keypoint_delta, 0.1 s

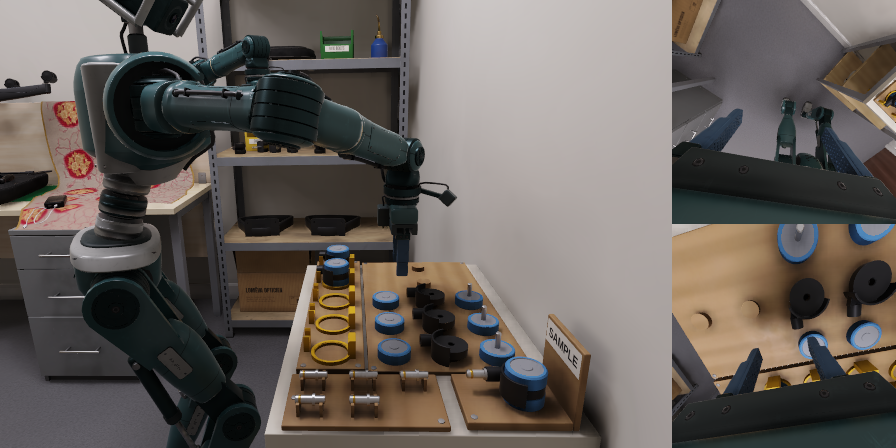R 119 319 828, -1 100 1, -3 1 -100, 64. L -216 86 1326, 0 100 0, 39 0 -92, 110. Base. Camera 387, -1 28 96, 100 2 0

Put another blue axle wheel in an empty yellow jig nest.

R548502481501500499500500499 L500500500 B500500500
